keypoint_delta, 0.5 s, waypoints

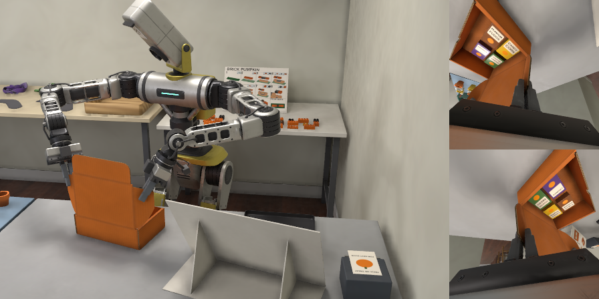R -510 666 1423, 27 84 -46, 86 1 51, 6. L -255 667 1317, -53 84 -16, 26 -2 -97, 4. Base. Camera 853, 0 36 93, 100 0 0

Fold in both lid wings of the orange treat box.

R573500510394499507408499464 L454500557581500431545499413
